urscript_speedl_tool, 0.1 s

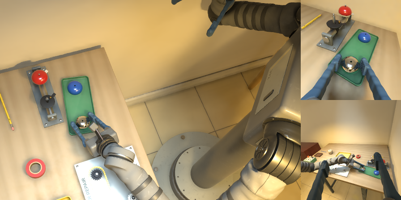R 277 924 676, -68 25 -69, -71 0 70, 124. L -10 1345 490, -48 56 68, 82 0 58, 52. Camera 1369, 15 91 40, 99 -17 0

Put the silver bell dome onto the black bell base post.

speedl(in_tool([0.000, 0.000, 0.000, 0.00, 0.00, 0.00]), a=5) # right
rq_move(0) # right
speedl(in_tool([0.000, 0.000, 0.000, 0.00, 0.00, 0.00]), a=5) # left
rq_move(165) # left
